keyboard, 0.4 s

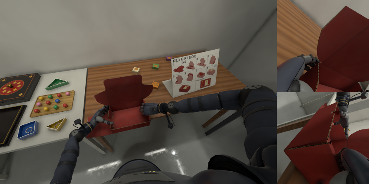R 51 672 365, -21 83 52, -97 -10 -22, 4, tips 14 39 122, 21 57 124, 4 59 124, -13 60 121, -28 61 109. L -171 634 325, 96 14 23, 25 -15 -96, 96, tips 16 24 116, 21 -118 117, 4 -119 118, -13 -119 114, -28 -116 93. Base. Head -9 52. Camera 1487, 0 78 62, 100 0 0

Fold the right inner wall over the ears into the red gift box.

R> r1 z3 thumb -3 -21 8 index 0 10 3 middle 0 6 1 ring -1 3 0 little -1 5 1 L> thumb -1 0 0
